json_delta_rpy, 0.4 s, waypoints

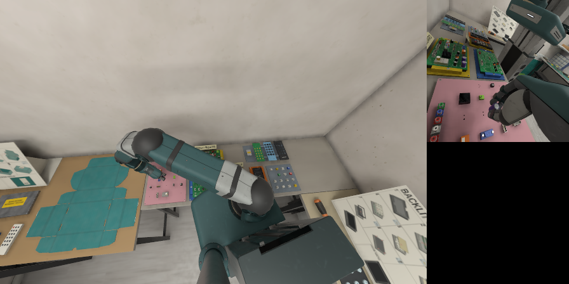R 377 341 883, 14 -14 -98, -82 -58 -3, 8, tips 15 35 124, 24 58 126, 6 58 125. Base. Camera 6 150 1684, 51 -18 -84, -32 -95 0

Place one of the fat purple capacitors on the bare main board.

{"arm": {"position": {"x": -1.3, "y": 45.2, "z": 2.0}, "rotation": {"roll": 4.1, "pitch": -17.6, "yaw": -19.8}, "grip": 0.00, "thumb": {"thumb_x": 1.0, "thumb_y": 7.9, "thumb_z": -2.5}, "index": {"index_x": -1.0, "index_y": -4.8, "index_z": -1.6}, "middle": {"middle_x": -0.1, "middle_y": -2.8, "middle_z": -1.5}}}
